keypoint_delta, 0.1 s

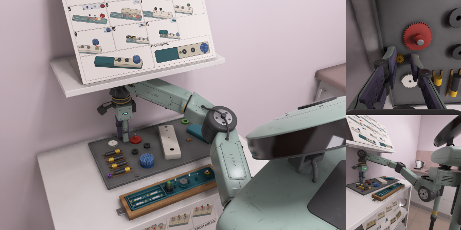R -169 722 953, 0 100 1, 38 1 -93, 23. Base. Camera 1611, 1 55 83, 100 -1 0

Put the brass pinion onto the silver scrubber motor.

R500501498502500500502500500 B500500500
